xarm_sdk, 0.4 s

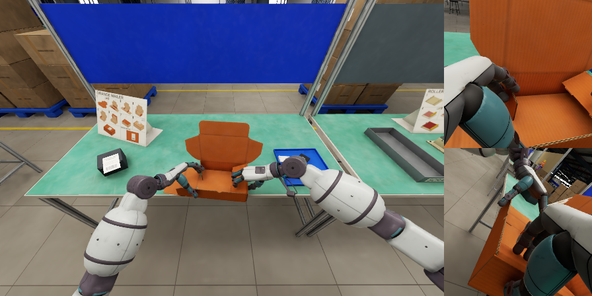R 543 -102 68, 13 28 -95, 15 94 30, 48, tips 21 23 154, 30 92 155, 6 91 154. L 571 118 66, 1 -67 -74, -99 9 -10, 115, tips 22 15 151, 34 -123 153, 4 -118 154. Base. Head 0 45. Camera 168 -1 691, 71 0 -71, 0 -100 0
right.set_servo_cartesian([542.6, -101.5, 67.8, 162.3, 4.9, 169.6])
right.set_gripper_position(344)
right.move_thumb(21.0, 23.1, 153.6)
right.move_index(30.3, 91.8, 154.9)
right.move_middle(6.0, 91.4, 154.5)
left.set_servo_cartesian([571.0, 117.7, 66.1, -172.4, -41.5, -100.1])
left.set_gripper_position(819)
left.move_thumb(21.9, 15.0, 151.5)
left.move_index(33.7, -122.5, 153.3)
left.move_middle(4.2, -117.5, 154.4)
base.move(0.0, 0.0, 0.0)
head.move(-0.1, 45.0)

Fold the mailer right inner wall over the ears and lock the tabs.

right.set_servo_cartesian([543.7, -99.1, 53.9, 173.2, 3.3, 173.6])
right.set_gripper_position(241)
right.move_thumb(21.5, 26.1, 153.1)
right.move_index(29.3, 90.5, 154.8)
right.move_middle(5.9, 90.9, 154.9)
left.set_servo_cartesian([571.4, 116.7, 60.3, -174.0, -41.8, -99.2])
left.set_gripper_position(710)
left.move_thumb(21.7, 11.3, 153.0)
left.move_index(29.6, -116.5, 154.6)
left.move_middle(5.5, -117.0, 154.9)
base.move(0.1, 0.0, 0.0)
